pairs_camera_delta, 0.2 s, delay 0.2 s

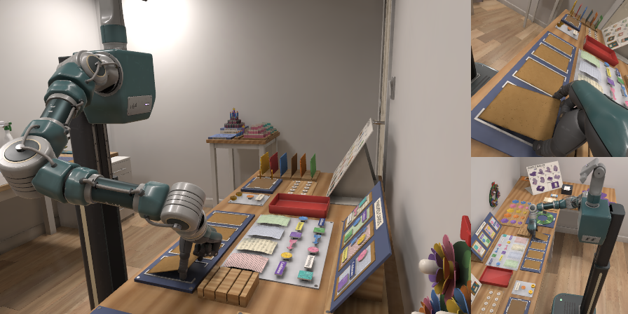R -100 249 769, -15 94 29, 36 -22 90, 45, tips 15 6 124, 15 87 125, 7 44 65, -10 42 57, -22 41 52. Base. Camera 420, -4 -98 -21

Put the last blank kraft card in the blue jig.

position x=-1 y=+1 z=+0 rotation rx=-0.1 ry=+0.0 rz=+0.0 grip=+7 thumb thumb_x=+0 thumb_y=-6 thumb_z=+0 index index_x=+1 index_y=+6 index_z=+0 middle middle_x=+0 middle_y=-1 middle_z=+1 ring ring_x=+0 ring_y=-1 ring_z=+1 little little_x=+1 little_y=-1 little_z=+1 | base forward=+0 left=+0 turn_left=+0.0
